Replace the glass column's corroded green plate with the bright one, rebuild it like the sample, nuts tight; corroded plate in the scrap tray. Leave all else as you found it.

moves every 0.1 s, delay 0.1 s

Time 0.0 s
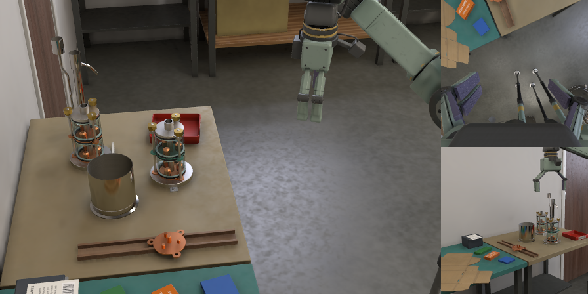C536 R549668515500600500523500597120e575641594

hold
B504500500
B515500500
B530500500
B545500500
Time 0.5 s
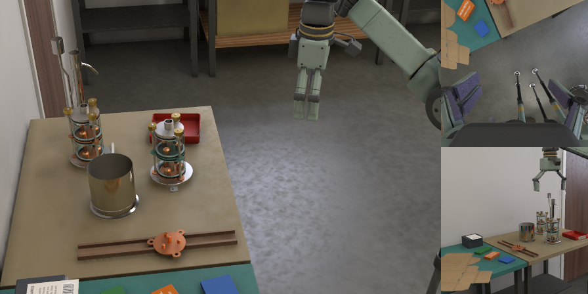C536 R546667515500600500523500597120e572641595

B553500500
B557500500
B558500500
B554500500
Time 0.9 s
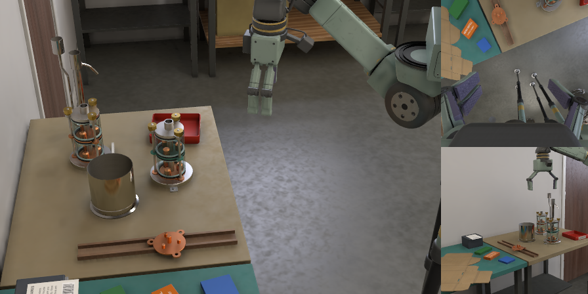C536 R523668521500600500523500597120e551641600

B543500500
B531500500
B517500500
hold
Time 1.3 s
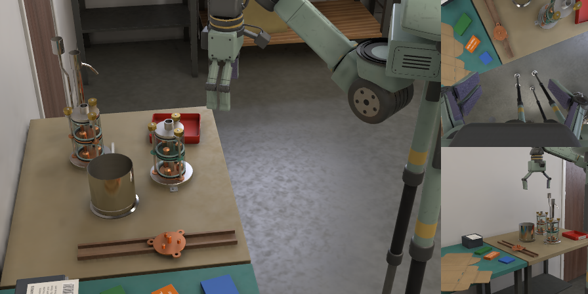C536 R505668525501600500523500597120e531641605

hold
hold
hold
hold
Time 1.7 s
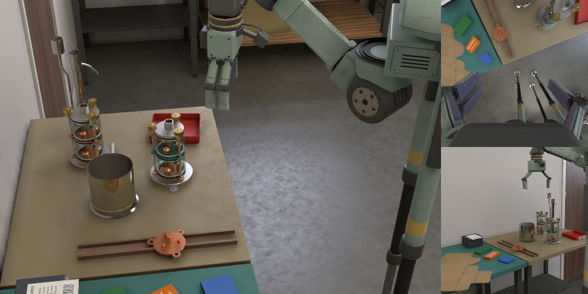C536 R506668525500600500523500597120e531641605

hold
R499501503500507500460
R496504507500516500460
R494507513500528500460
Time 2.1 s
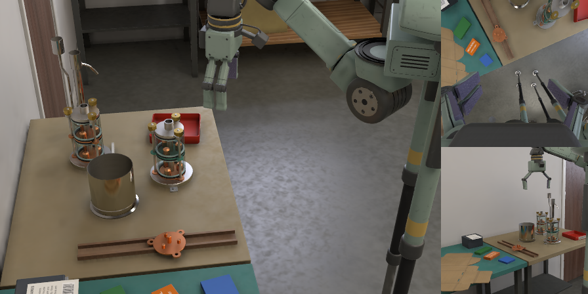C536 R505669526500600500534500594114e533640606

R492509519500539500460
R491510522500545500460e515500515
R490511522500548500460e512504514
R489512522500549500460e510507514
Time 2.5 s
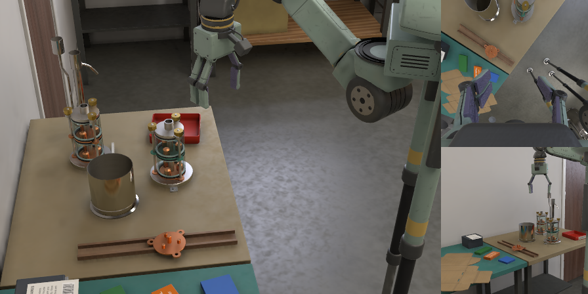C536 R501672534500600500578500562084e538638611

R490511523500548500460e511504512
R490511523500548500468e510506512
R490511522500548500500e513501510
R489512522500549500500e510505510
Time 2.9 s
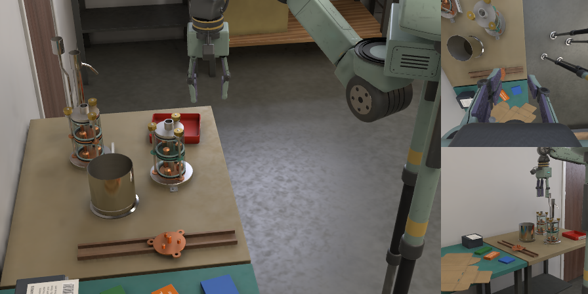C536 R496678545501600499599499484043e544641617

R490510522500548500500e510503509
R490511522500548500500e507507510
R490511523501549500500e509504508
R490512523501549500500e508505508
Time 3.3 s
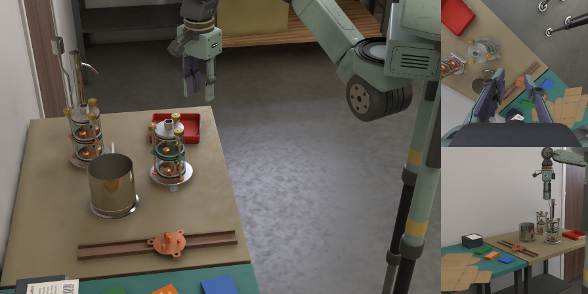C536 R492682553501600499570499428038e547643621

R490511522500548500500e507505507
R490511522500548501500e509502506
R490511522501549500500e506506507
R490510522500549500500e506503505
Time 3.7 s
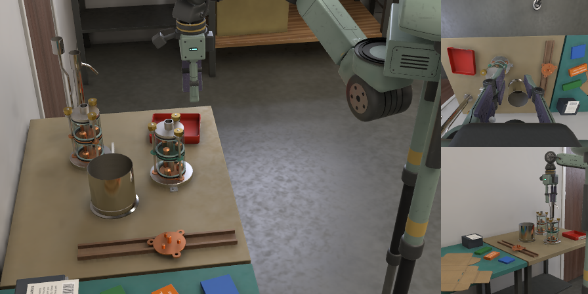C536 R487688564501600500495500400038e551645625

R489512523500550500500e504507506
R490512522501548500500e504506505
R490512522501548500500e505502504
R490512522500549500500e503507505
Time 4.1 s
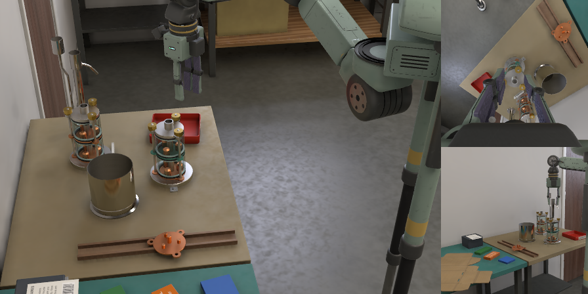C536 R482693574501600500429500430038e553647627

R490513522500548501500e504506505
R489516523501549500500e506499502
R490516522501547500500e502507504
R491519521500546500500e500513506
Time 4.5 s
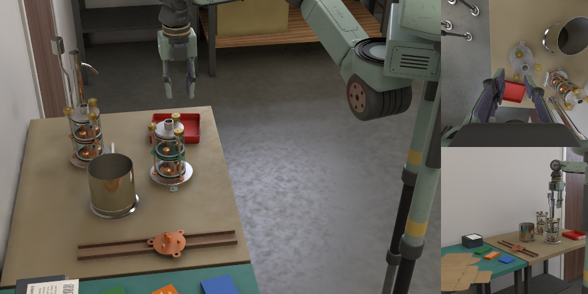C536 R477699583501600500400501494038e554650629

R492521519500540500500e501507504
R495518511501526500500e502503502
R497514505501512501500
R499508501
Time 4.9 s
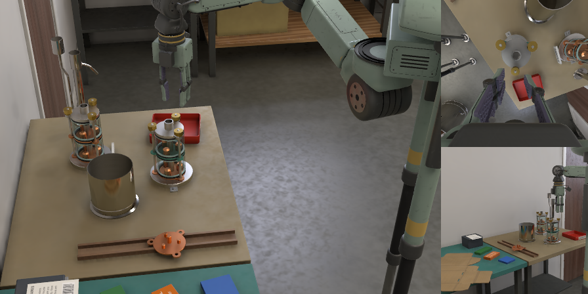C536 R474707588501600500406501534038e554652630

R500502500500501500500
hold
hold
R500504500500499500492
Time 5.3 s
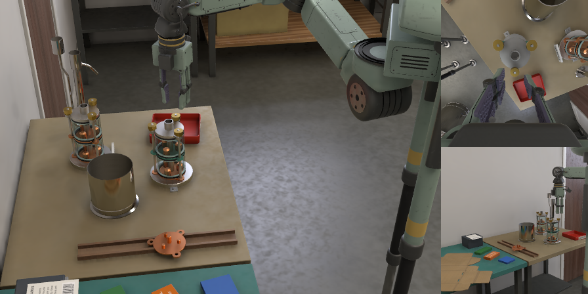C536 R474708589501600500407501536038e554653630

R500510501
R499515501500500500500
R499517501
R500517500
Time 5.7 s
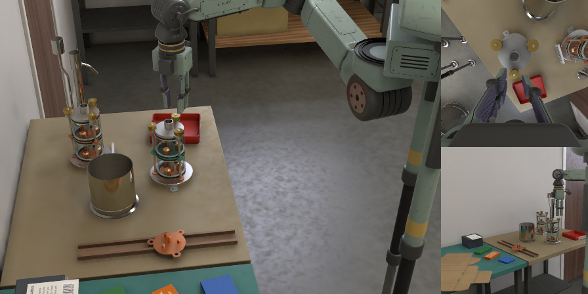C536 R474713589501600500407501536030e554654631

R500515500
R500513500
R500510500
R500506500
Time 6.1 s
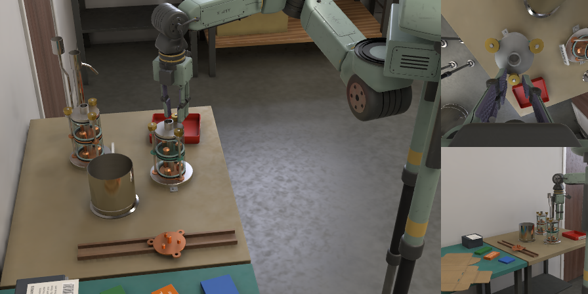C536 R474719589501600500407501536030e553657632

hold
hold
R500499500500500500483
hold
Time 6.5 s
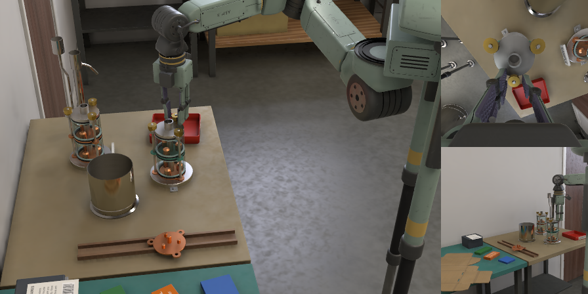C536 R474720589501600500407501536029e553658632

hold
hold
R500500500
hold
